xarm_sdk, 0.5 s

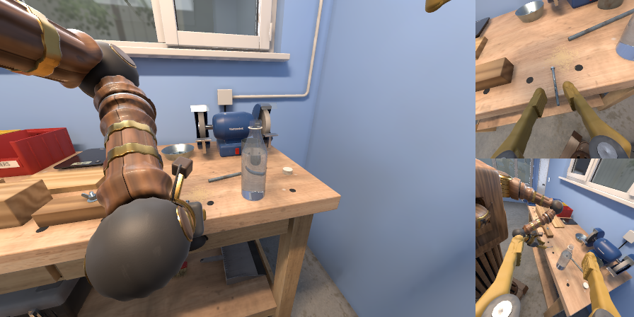R 466 -46 378, -30 91 -27, 95 31 0, 100. L 328 285 34, 57 58 -58, 71 -71 0, 30. Camera 169 49 271, 78 49 -39, 53 -85 -1
right.set_servo_cartesian([465.8, -45.9, 378.4, -179.6, -74.1, 107.9])
right.set_gripper_position(850)
left.set_servo_cartesian([327.5, 284.8, 34.5, -179.8, -54.5, 45.0])
left.set_gripper_position(255)

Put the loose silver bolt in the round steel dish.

right.set_servo_cartesian([465.9, -45.9, 378.4, -179.7, -74.1, 108.0])
left.set_servo_cartesian([325.7, 285.5, 17.3, -180.0, -54.9, 45.2])
left.set_gripper_position(230)
